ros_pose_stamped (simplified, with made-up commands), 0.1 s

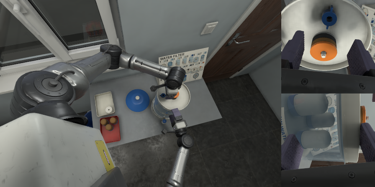R 447 82 1056, 27 95 -17, 5 17 98, 94. L 464 204 1155, 1 0 -100, 46 89 0, 72. Base. Head 60 69. Camera 188 49 1819, 18 31 -93, 87 -50 0
right_pose: {position: {x: 0.4468, y: 0.0822, z: 1.0564}, orientation: {x: 0.106, y: 0.758, z: 0.637, w: 0.087}}
right_gripper: {position: 0.0940}
left_pose: {position: {x: 0.4639, y: 0.2039, z: 1.1553}, orientation: {x: 0.237, y: 0.972, z: 0.001, w: 0.005}}
left_gripper: {position: 0.0718}
base: {forward: 0.0000, left: 0.0000, turn_left: 0.000}
head: {pan: 1.051, tilt: 1.201}

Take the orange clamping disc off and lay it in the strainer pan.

right_pose: {position: {x: 0.4455, y: 0.0809, z: 1.0518}, orientation: {x: 0.106, y: 0.765, z: 0.629, w: 0.089}}
left_pose: {position: {x: 0.4957, y: 0.1869, z: 1.1613}, orientation: {x: 0.237, y: 0.972, z: 0.000, w: 0.004}}
base: {forward: 0.0001, left: 0.0000, turn_left: 0.000}
head: {pan: 1.049, tilt: 1.200}
